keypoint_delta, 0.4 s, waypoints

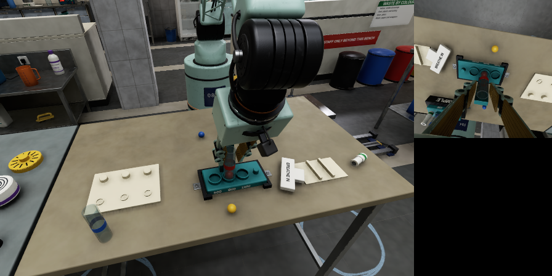R 53 395 429, -9 90 43, -97 1 -23, 42. Base. Camera 1369, -2 61 79, 100 2 0

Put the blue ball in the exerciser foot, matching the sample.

R501490497495500499504500501 B500500500
